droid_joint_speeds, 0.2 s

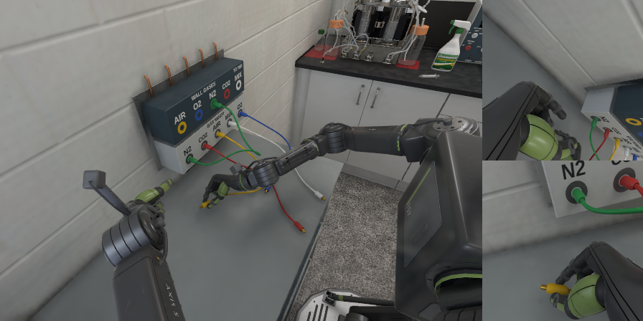R joints 60 26 -75 93 14 -57 125, 615 -4 60, 37 64 -67, 86 -50 0, 4, tips 14 32 125, 16 58 126, 7 45 63, -10 43 56, -22 42 51. L joints 112 52 -110 90 -61 34 -86, 611 148 284, 15 -95 -27, -75 -29 60, 17, tips 15 -24 124, 15 -69 125, 7 -43 74, -10 -40 66, -21 -39 59. Torso joints 418. Base. Camera 266 400 694, 35 -66 -66, -90 -44 -4

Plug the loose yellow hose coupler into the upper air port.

[-0.06, -0.14, 0.23, 0.38, -0.28, -0.72, 0.52, 1.00, -0.005, -0.005, 0.000, -0.005, 0.005, 0.005, 0.000, 0.000, 0.005, 0.001, -0.001, 0.006, 0.000, 0.000, 0.000, -0.01, 0.00, 0.00, 0.00, 0.00, -0.01, 0.00, 0.83, 0.000, 0.000, 0.000, 0.000, 0.000, 0.000, 0.000, 0.000, 0.000, 0.000, 0.000, 0.000, 0.000, 0.000, 0.000, 0.004, 0.000, 0.000, 0.00]
